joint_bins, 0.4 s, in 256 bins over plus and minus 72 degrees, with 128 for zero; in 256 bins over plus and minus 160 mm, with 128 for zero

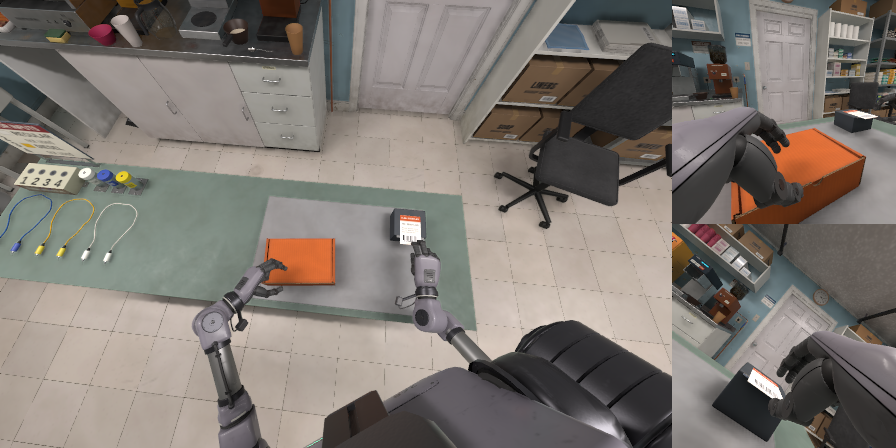R joints -44 14 96 -120 -44 144, 277 -350 115, 65 -37 -66, 59 -30 75, 30, tips 15 24 124, 22 69 125, 5 69 125, -11 40 66, -27 37 59. L joints -11 7 112 67 -70 -28, 374 98 132, -13 -66 -74, -81 50 -31, 52, tips 15 -13 124, 24 -80 125, 5 -80 125, -11 -40 66, -27 -38 59. Torso joints 661. Base. Camera 211 -23 869, 33 -15 -93, -42 -91 0

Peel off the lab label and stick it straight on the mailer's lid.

134 126 117 117 121 137 82 128 128 128 128 128 128 128 128 128 128 128 128 128 128 128 128 128 128 128 128 128 138 128 128 128 128 128 128 128 128 128 128 128 128 128 128 128 128 128 128 128
